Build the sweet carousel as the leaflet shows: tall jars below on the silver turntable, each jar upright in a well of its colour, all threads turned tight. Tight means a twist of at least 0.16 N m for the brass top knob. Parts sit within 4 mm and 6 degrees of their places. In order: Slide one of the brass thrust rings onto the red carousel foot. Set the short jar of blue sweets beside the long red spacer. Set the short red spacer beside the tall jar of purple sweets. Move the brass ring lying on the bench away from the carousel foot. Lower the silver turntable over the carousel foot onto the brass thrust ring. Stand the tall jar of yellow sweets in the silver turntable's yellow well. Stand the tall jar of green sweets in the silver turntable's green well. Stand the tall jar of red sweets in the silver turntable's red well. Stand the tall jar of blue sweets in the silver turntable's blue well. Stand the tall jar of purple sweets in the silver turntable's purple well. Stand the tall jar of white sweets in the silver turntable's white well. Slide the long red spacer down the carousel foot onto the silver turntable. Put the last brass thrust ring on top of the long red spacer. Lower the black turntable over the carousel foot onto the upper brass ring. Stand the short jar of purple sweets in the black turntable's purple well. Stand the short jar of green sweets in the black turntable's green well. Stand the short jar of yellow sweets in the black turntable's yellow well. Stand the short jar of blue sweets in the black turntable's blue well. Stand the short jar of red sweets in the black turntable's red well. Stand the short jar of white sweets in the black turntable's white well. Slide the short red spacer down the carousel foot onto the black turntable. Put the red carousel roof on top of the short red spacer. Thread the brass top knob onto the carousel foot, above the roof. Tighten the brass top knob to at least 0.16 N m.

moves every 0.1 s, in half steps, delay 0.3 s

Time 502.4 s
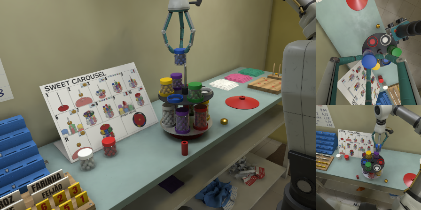C524 R518549487500600500475500403043t500475699i525515699m475515699e606487494

R507544392500496500500
R509580428
R507602459
R503606482
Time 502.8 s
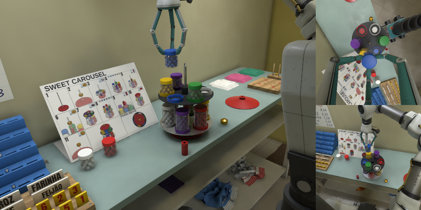C524 R510546467500600501478501402043t500475699i525515699m475515699e596482487

R501596492t500514497m522488493
R502566496
R502536496
hold
